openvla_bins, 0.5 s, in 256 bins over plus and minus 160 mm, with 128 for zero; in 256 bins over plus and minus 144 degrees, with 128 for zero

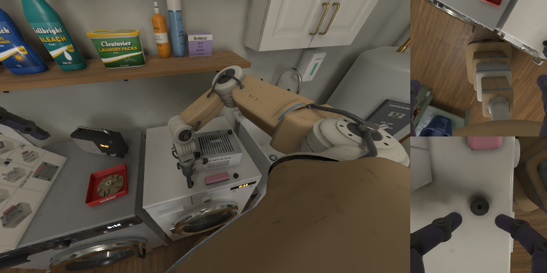R -73 201 644, 0 72 70, 15 69 -71, 37, tips 0 -27 146, 0 26 146. L -338 30 197, 0 72 70, 71 -49 51, 126, tips 0 75 146, 0 -74 147. Base. Head -45 44. Camera 645, 0 -72 -70

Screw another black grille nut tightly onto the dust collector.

130 148 147 128 128 128 74 128 128 128 128 128 128 128 128 128 128 128 128 255 128 128 128 128 128 128 128 128 128 128 128
